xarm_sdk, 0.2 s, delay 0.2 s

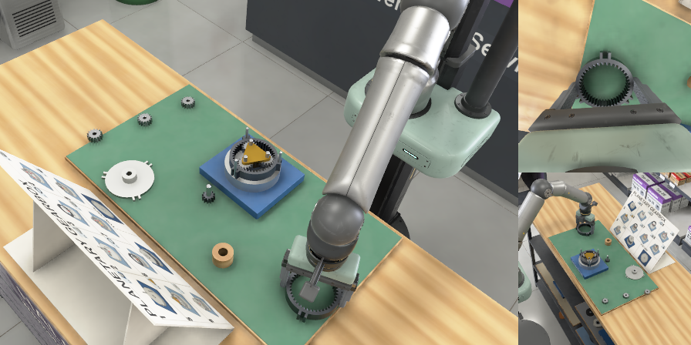R 595 181 29, 0 0 -100, 41 -91 0, 99. Camera 1027 360 866, -51 -40 -76, -68 73 8
arm.set_servo_cartesian([594.9, 181.1, 29.0, 179.9, 0.2, 24.1])
arm.set_gripper_position(766)

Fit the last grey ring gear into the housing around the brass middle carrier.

arm.set_servo_cartesian([595.0, 181.0, 37.0, 179.9, 0.1, 24.1])
arm.set_gripper_position(690)
